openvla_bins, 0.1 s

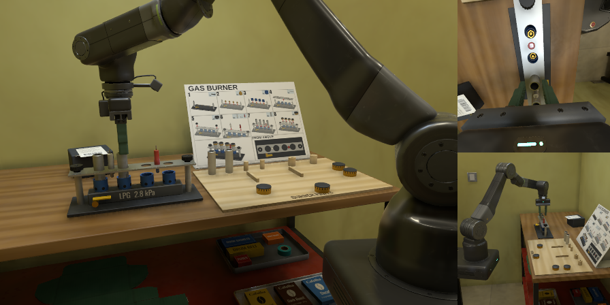R -252 -12 830, 1 97 24, 31 23 -92, 34. Base. Camera 325, -1 -97 -24

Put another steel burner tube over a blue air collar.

138 121 132 127 128 127 79 128 128 128
